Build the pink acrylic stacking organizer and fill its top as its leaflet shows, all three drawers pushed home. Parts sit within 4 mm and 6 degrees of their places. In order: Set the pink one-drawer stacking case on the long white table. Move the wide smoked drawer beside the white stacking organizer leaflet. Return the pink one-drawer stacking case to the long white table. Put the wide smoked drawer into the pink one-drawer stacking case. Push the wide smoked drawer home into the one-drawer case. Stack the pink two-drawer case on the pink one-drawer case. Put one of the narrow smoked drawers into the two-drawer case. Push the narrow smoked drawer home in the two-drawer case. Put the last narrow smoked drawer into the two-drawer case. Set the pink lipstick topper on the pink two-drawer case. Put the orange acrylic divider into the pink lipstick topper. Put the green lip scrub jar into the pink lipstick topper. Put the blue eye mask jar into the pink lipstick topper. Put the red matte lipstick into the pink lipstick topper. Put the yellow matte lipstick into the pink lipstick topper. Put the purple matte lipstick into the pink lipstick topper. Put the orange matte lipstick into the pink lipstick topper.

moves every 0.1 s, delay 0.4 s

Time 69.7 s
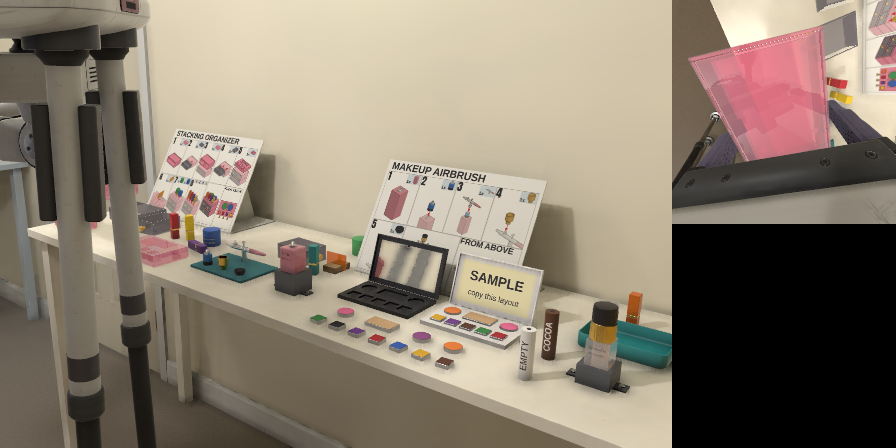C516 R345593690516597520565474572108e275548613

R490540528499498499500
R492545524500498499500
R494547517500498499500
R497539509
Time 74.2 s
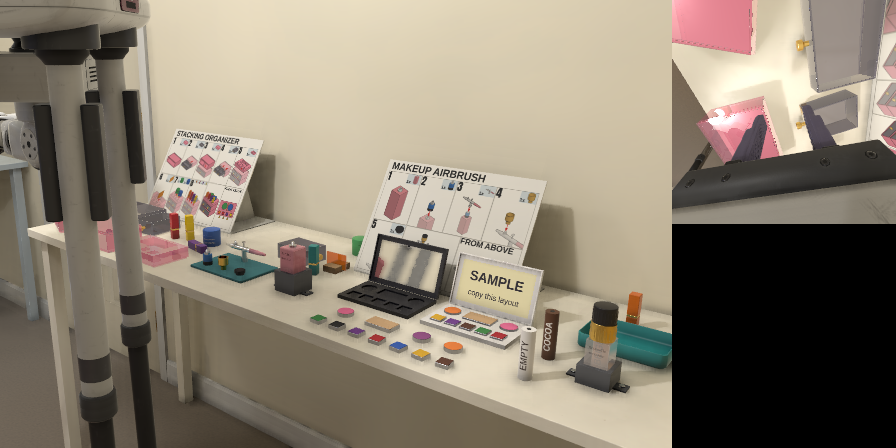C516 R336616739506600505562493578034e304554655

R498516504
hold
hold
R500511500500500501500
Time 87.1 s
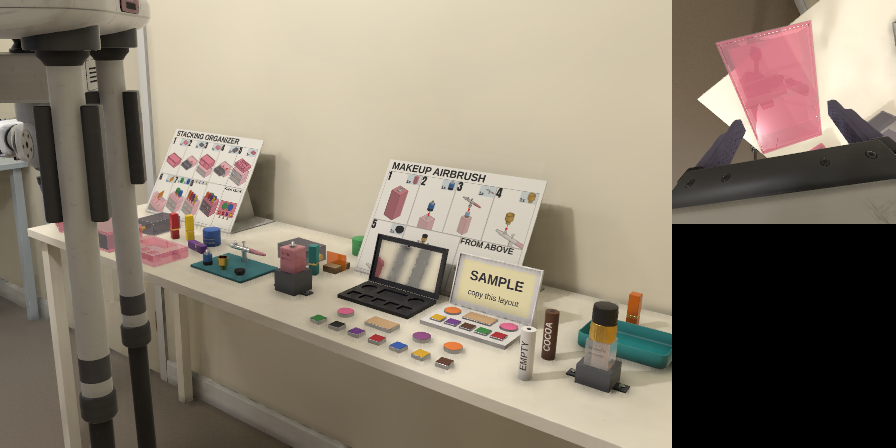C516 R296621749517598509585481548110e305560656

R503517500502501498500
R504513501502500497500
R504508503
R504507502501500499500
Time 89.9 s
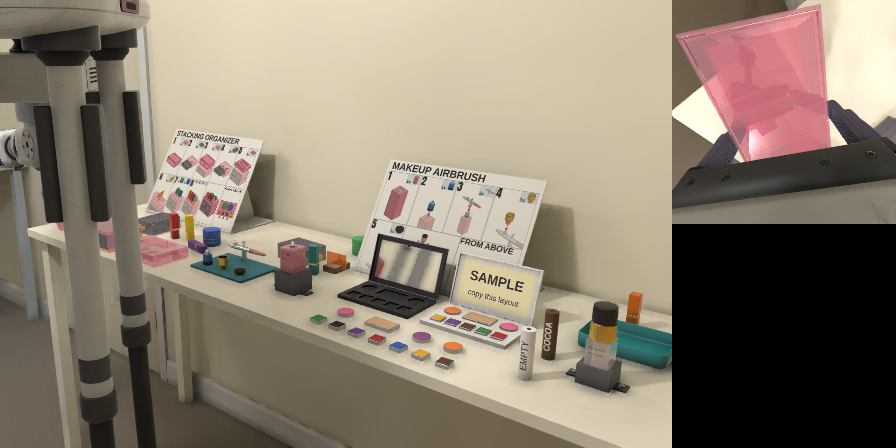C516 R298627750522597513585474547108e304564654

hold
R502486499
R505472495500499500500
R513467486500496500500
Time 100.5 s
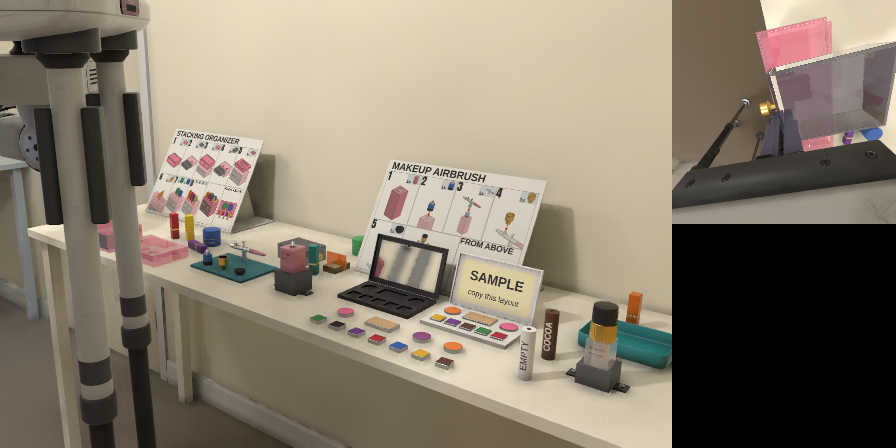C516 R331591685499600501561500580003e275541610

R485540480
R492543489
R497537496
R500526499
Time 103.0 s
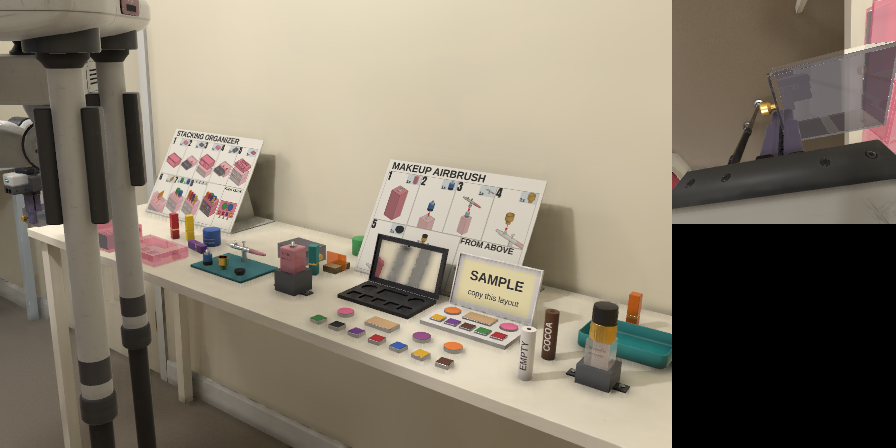C516 R309615661500600499563500578003e271554580

R499509512
R504503509
R505500507
R505500506
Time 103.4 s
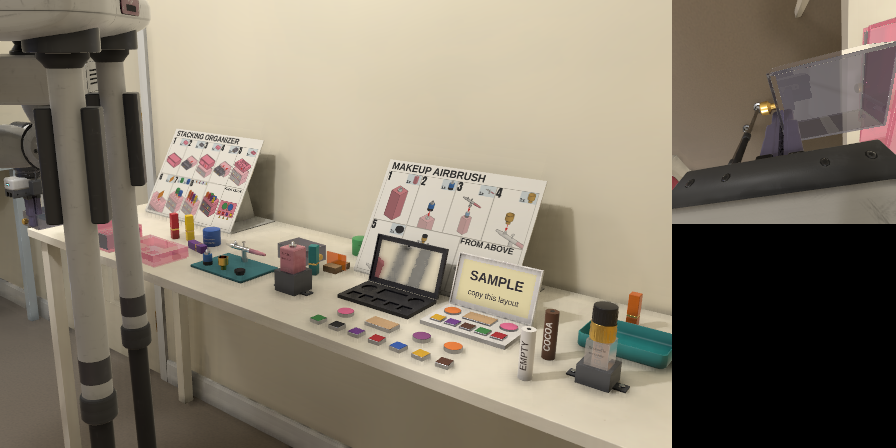C516 R305621668500600499563500578003e271557586

R503500504
hold
hold
R505500506
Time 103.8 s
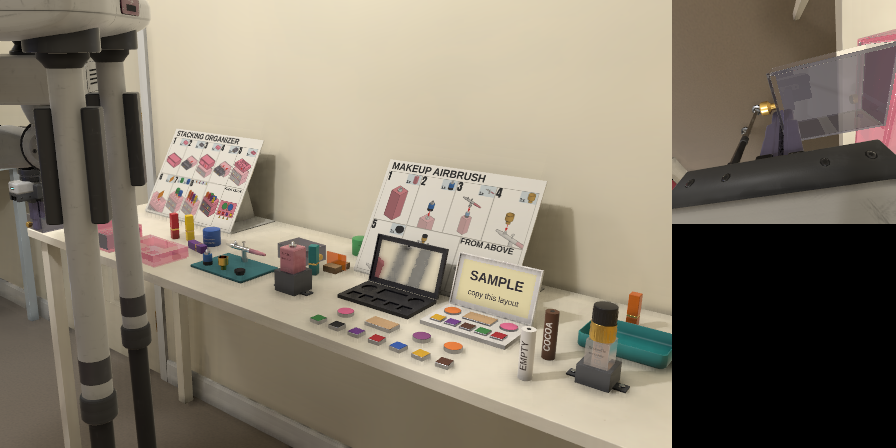C516 R307622672500600500563500578003e271557590

R511500512
R514500516499499500500
R514501516
R514501516
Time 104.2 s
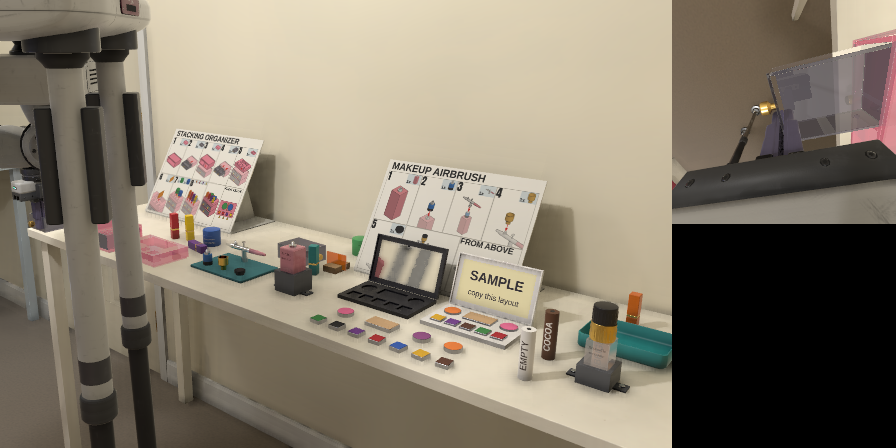C516 R307622673500600500563500578003e271558592

R513501516
R513501515
R511501513
R507499508
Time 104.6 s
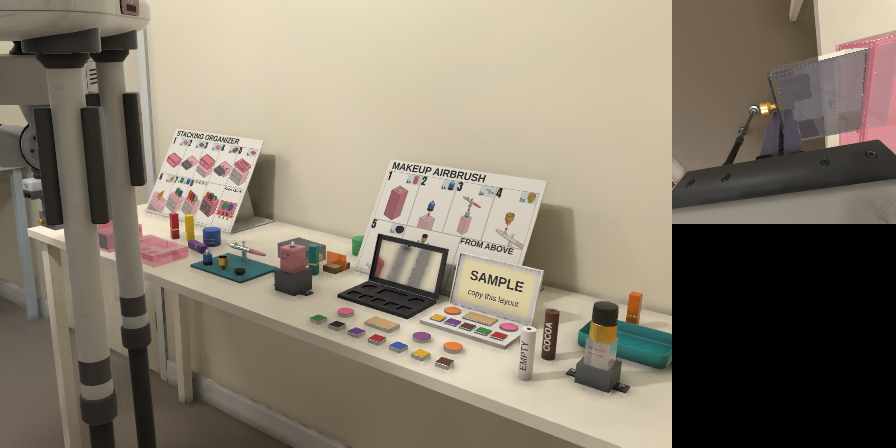C516 R313622680499600499562501578003e272558601

hold
hold
hold
R500499500500500500512
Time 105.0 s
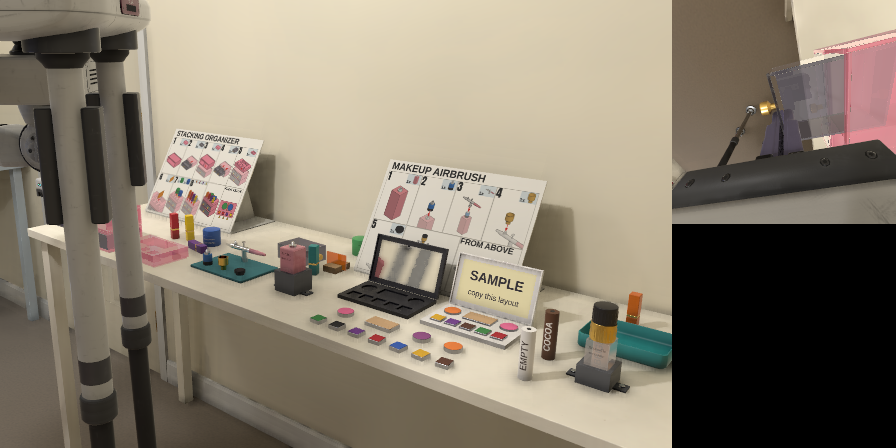C516 R318623686500600499562501578003e274558609

hold
hold
hold
hold
hold
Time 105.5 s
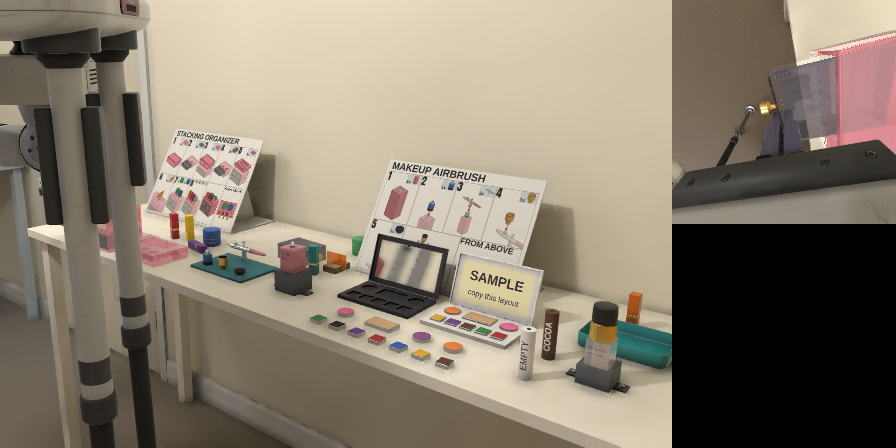C516 R318623686499600498562502578003e274558609

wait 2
R500493500
R499485500500501500500
R499480500
R498479498
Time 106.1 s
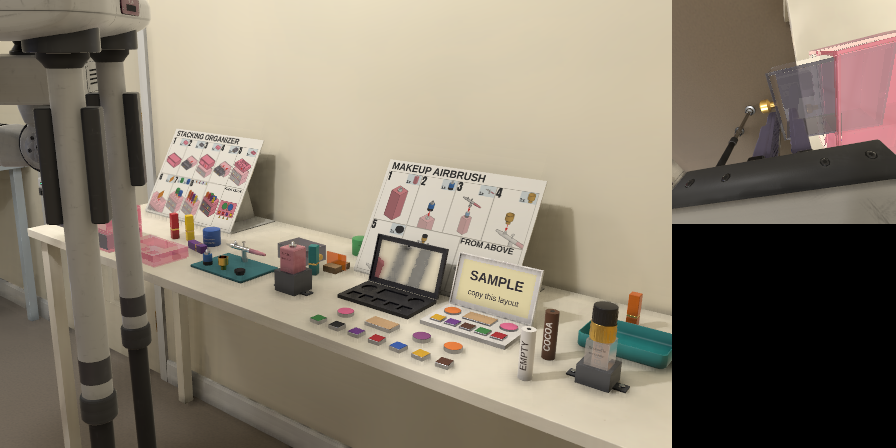C516 R318623686499600499562501578015e274558609

R492486491
R487496485
R491508489
R498515497
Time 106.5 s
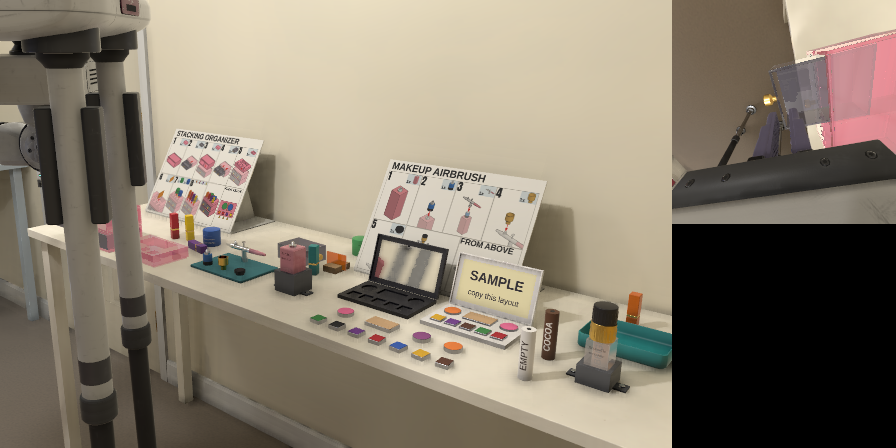C516 R318616686500600499563501578015e274555609

R505512506
R509505512
R511501513
R510500511
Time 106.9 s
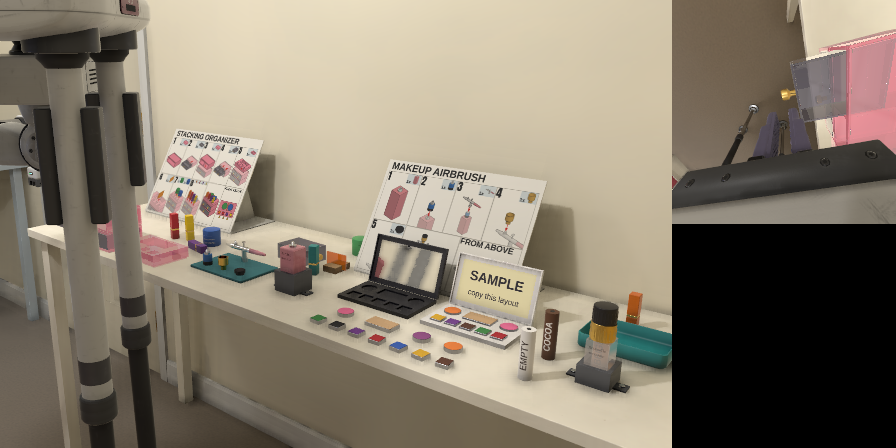C516 R314616682500600499563501578015e272553603

R507500508
R505500506
hold
hold
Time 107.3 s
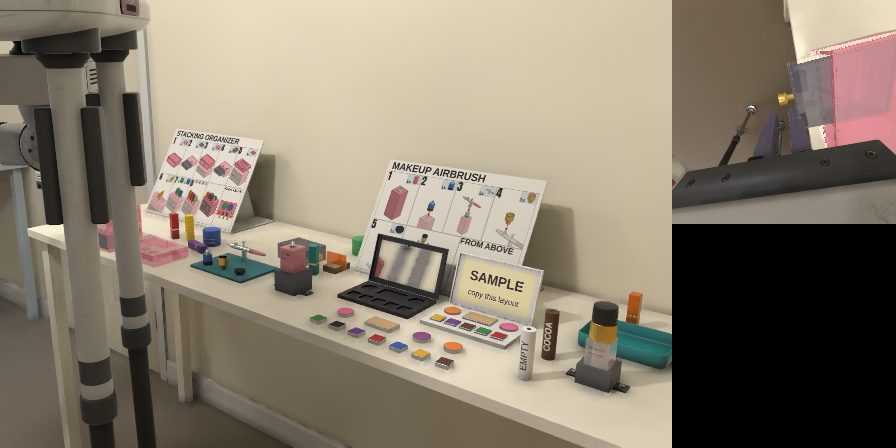C516 R318618687499600499563501578014e274555609

hold
R503501504501500499500
R506501508
R507502509
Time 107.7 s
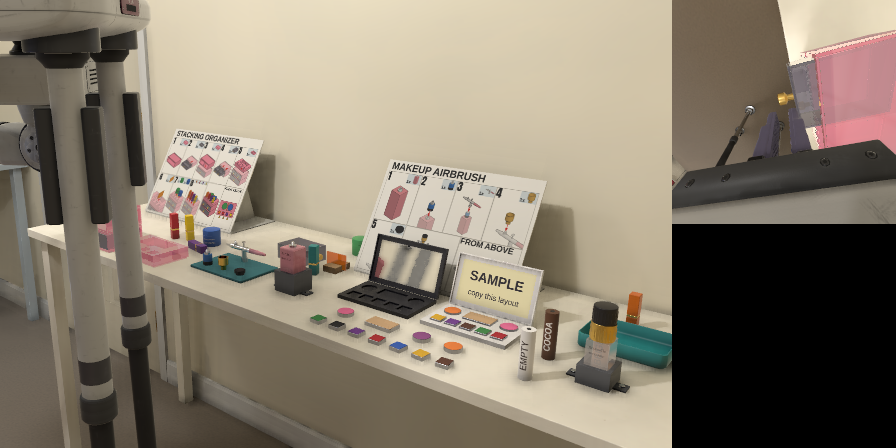C516 R320618688499600499563501578015e275555611

R507502509501499500500
R506501508
R505500507
R504500504
hold
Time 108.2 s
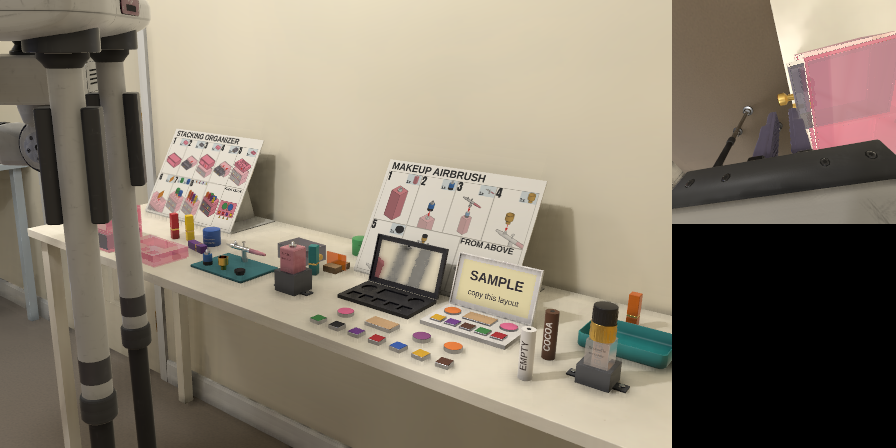C516 R322619691500600500563500578014e276556615

hold
R499497498
R497492495499501500500
R495478494499501501500
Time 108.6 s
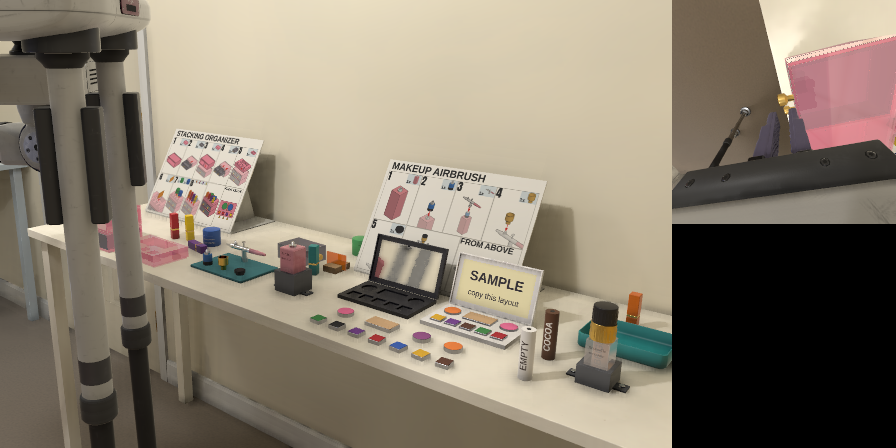C516 R324619694500600500562500578014e276556617

R499467494500500501500
R515472494500495500500
R533485494500491500500
R545496494499489500500
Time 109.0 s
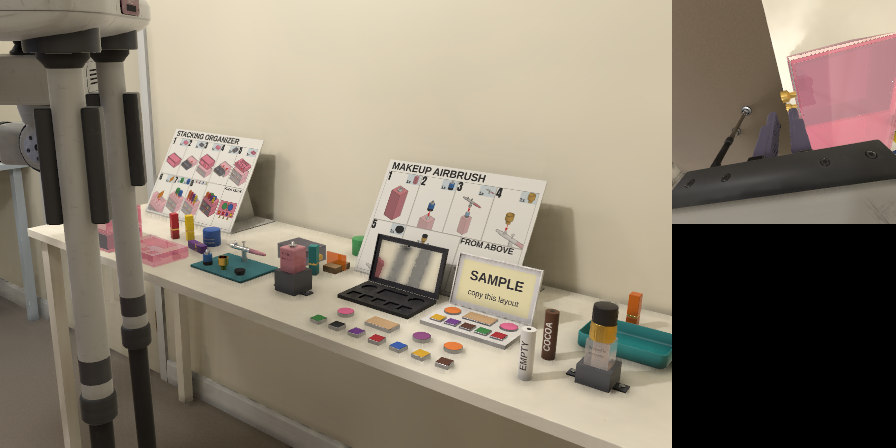C516 R323614692500600500563501578015e276553616

R550502493499487500500
R552503492500486500500
R552503492500487500500
R552503492500487499500
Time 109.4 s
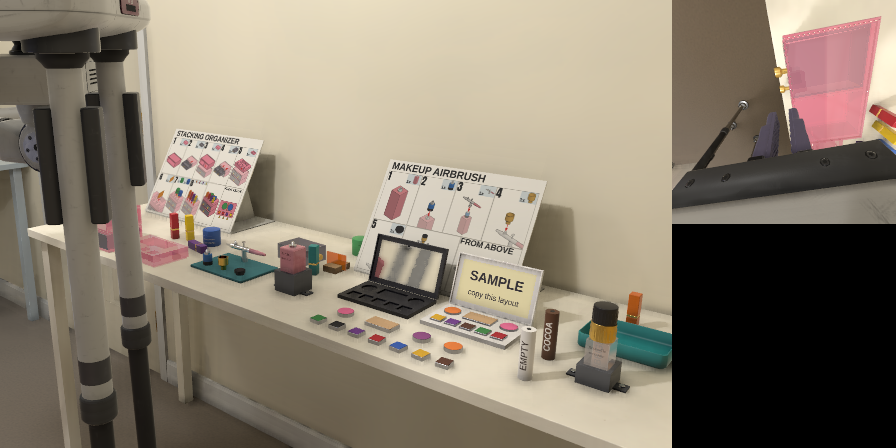C516 R335606690499600500554501584015e278548620

R553504492500486499500e522503534
R553503493500486499500e525505535
R552503493500487500503e529505536
R552504493500487500500e532502535
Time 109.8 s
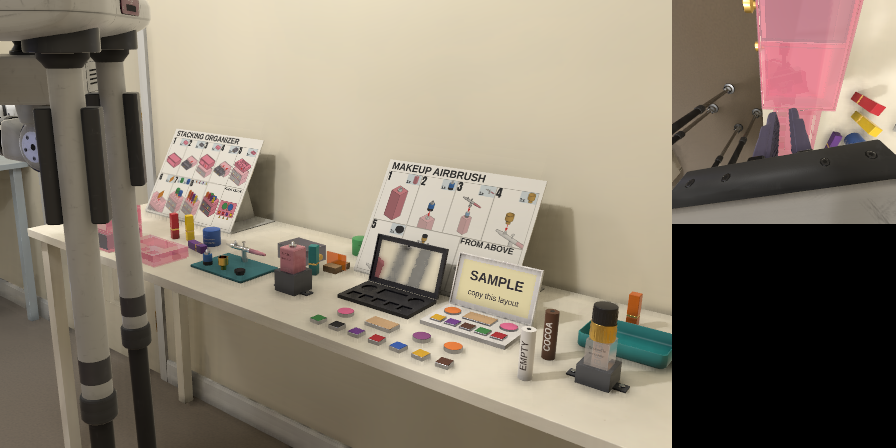C516 R358608687499600500536500593015e285547634

R552504492499487499500e534501533
R552503492499486499500e538503532
R553502493500486500500
R553503493500487500500
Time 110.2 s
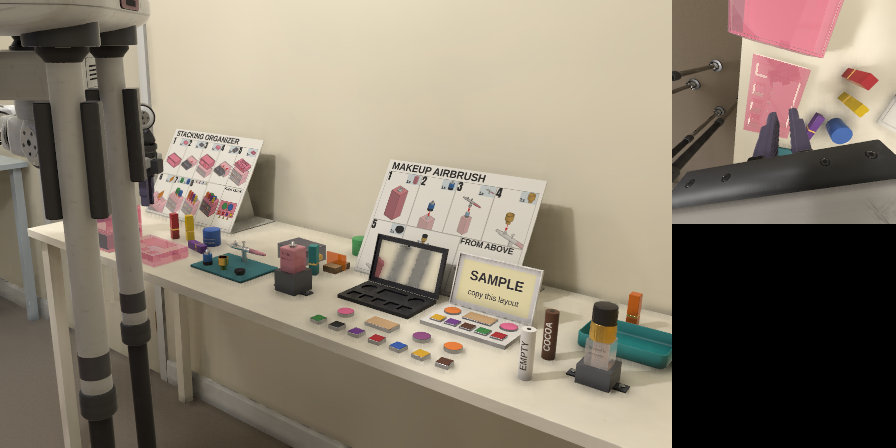C516 R381609684499600500516500599015e298549650

R552503493500487499500
R552503492500487499500
R552503492500487500500
R552503493500486500500
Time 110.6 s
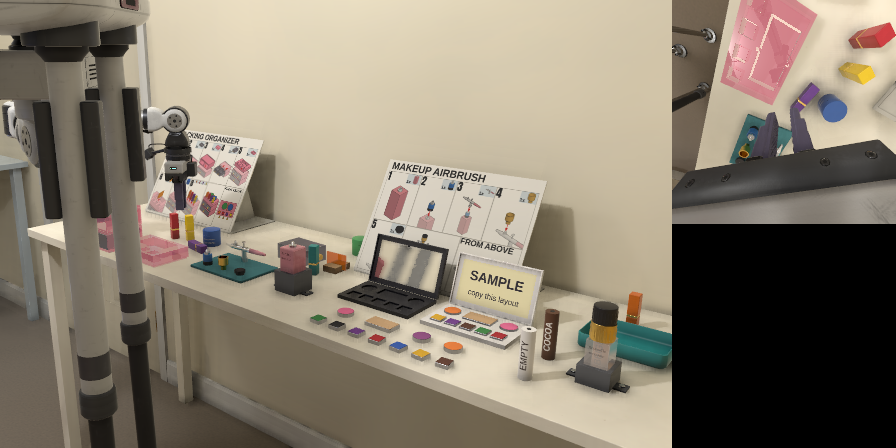C516 R401610681499600499498501600018e311549661

R552503493500486500500e550505514
R552503493500487499500e550506510
R552504493500487499500e551505506
R552503493500487500500e551502504
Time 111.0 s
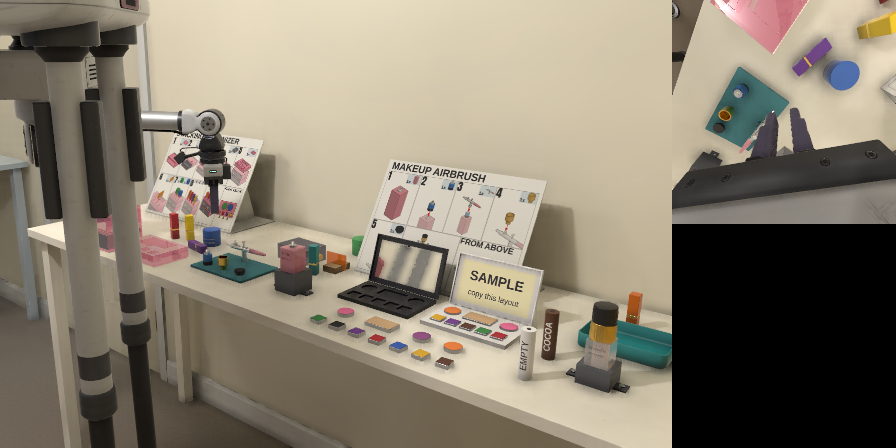C516 R427612678500600499475500597018e338550673

R552503492500487500500
R552503492501487500500
R552504493501487500503
R552504493500487499500
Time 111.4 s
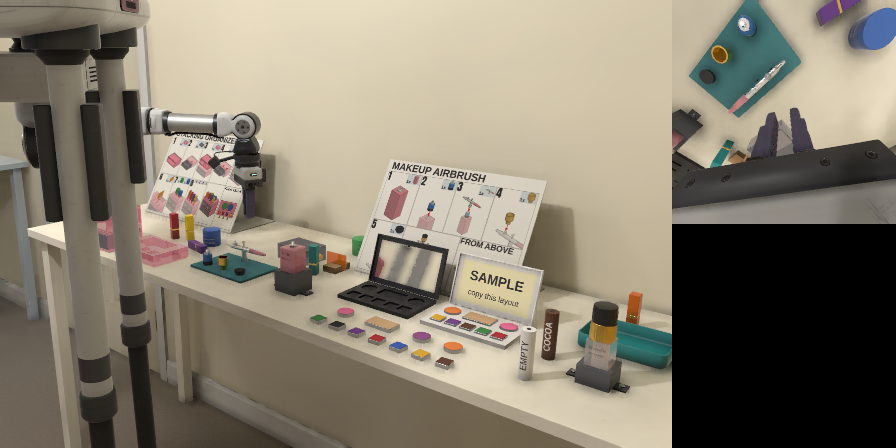C516 R450613675500600499456501590018e360551676

R552505493500487499500
R548511493500488500500
R541518494500489500500
R526522497500493499500
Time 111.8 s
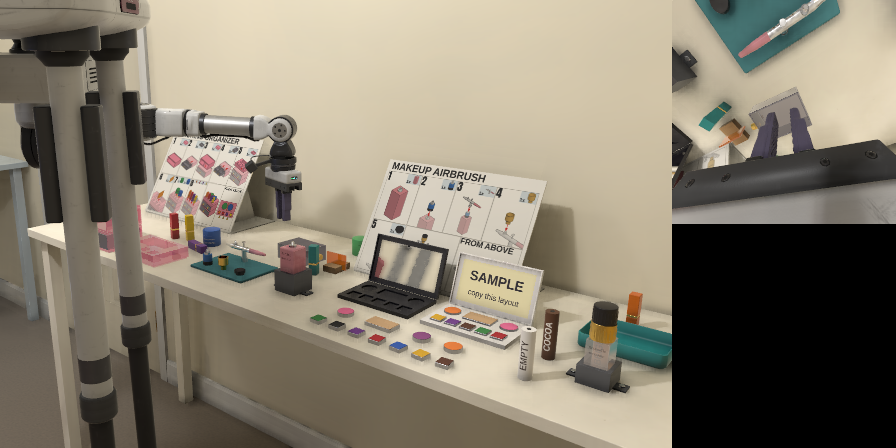C516 R473615672500600500439500579021e383552673

R511521500
R502514501
hold
hold
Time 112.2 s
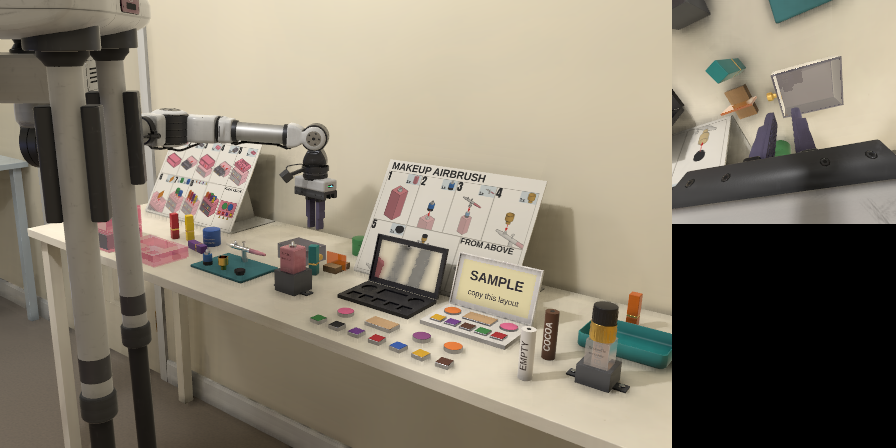C516 R491621669500600499428500569021e401556666

hold
R501510502501499501500
R502520504
R502524503
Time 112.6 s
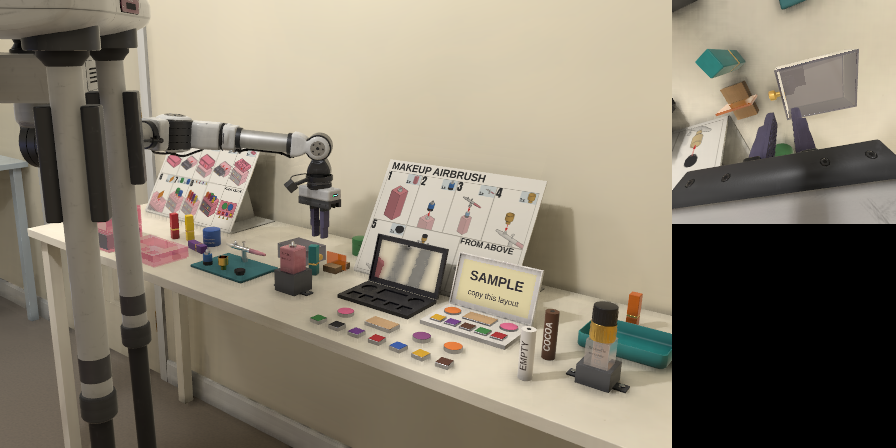C516 R491625670501600500427501569021e401558666

R501523502501499500500
R500522500
R500520500
R500512500
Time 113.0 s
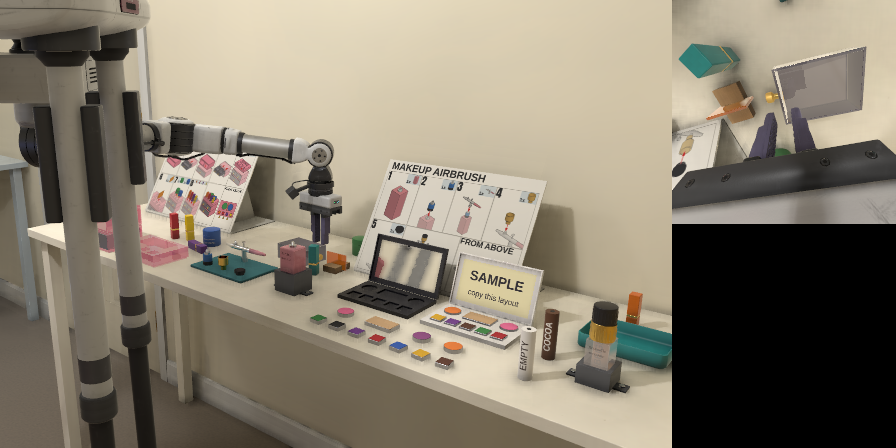C516 R492631671500600500427499568021e403561665

hold
hold
hold
R500500501500500500479
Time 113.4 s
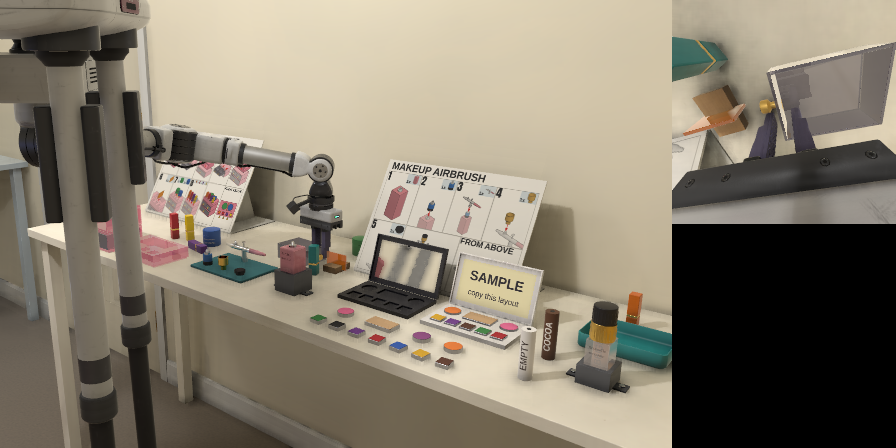C516 R492640671499600501426499568021e404565664

hold
hold
hold
hold
hold
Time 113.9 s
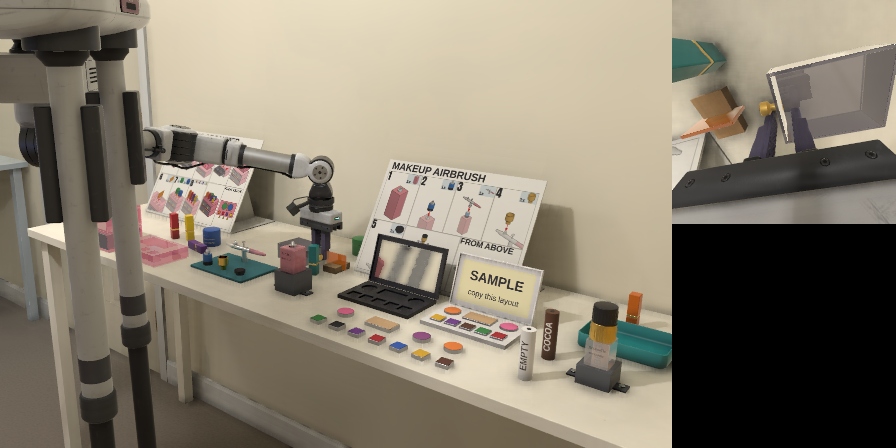C516 R492640671499600501426499568021e404565664

hold
hold
R500484500
R500468500
